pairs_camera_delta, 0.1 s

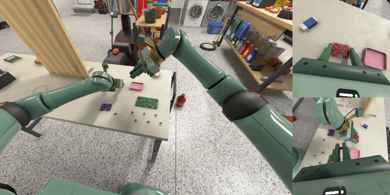R -60 -104 468, -75 43 51, -19 -87 45, 9. L -177 -85 642, 6 -10 99, 100 5 -5, 54. Camera 449, 0 -65 -76

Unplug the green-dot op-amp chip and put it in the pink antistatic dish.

R: position x=-8 y=+4 z=+15 rotation rx=-1.7 ry=+4.5 rz=+5.3 grip=-2 | L: position x=+0 y=+0 z=+0 grip=+16
